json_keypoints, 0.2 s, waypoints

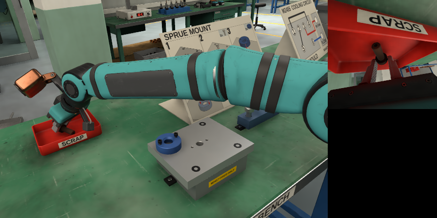R 1129 177 29, 66 11 -74, -16 99 0, 27. Camera 457 479 422, 56 -68 -48, -79 -60 -7
{"arm": {"points": [1049.8, 164.3, 118.4, 1133.0, 154.0, 29.4, 1125.4, 200.8, 29.5]}}

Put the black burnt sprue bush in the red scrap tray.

{"arm": {"points": [1049.7, 164.5, 116.2, 1134.3, 145.9, 27.3, 1124.1, 208.5, 27.1]}}
